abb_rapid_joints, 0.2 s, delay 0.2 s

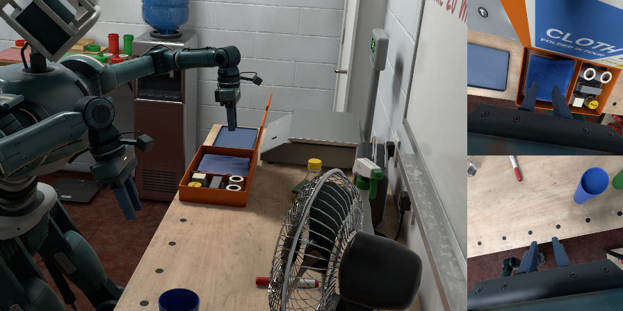R joints 130 85 -106 131 -85 92 -134, 366 -334 1067, 34 1 -94, 0 -100 0, 28. L joints 97 64 -83 100 94 -94 35, 475 331 1029, 12 -7 -99, -1 -100 7, 28. Torso joints 374. Base. Camera 685 -1337 1612, -11 92 -38, 99 14 4
T_ROB_R: MoveAbsJ [130.2,84.6,-105.9,130.6,-85.3,92.1,-134.3], vmax, fine, tool0;
T_ROB_R: g_MoveTo 28.4;
T_ROB_L: MoveAbsJ [96.6,64.4,-82.9,99.5,94.0,-94.4,35.2], vmax, fine, tool0;
T_ROB_L: g_MoveTo 27.9;
Set_torso [373.7];
Set_base [0.0,0.0,0.0];

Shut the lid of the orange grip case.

T_ROB_L: MoveAbsJ [104.2,52.7,-79.5,93.2,93.1,-101.3,40.7], vmax, fine, tool0;
T_ROB_L: g_MoveTo 76.4;
Set_base [0.0,0.1,0.0];
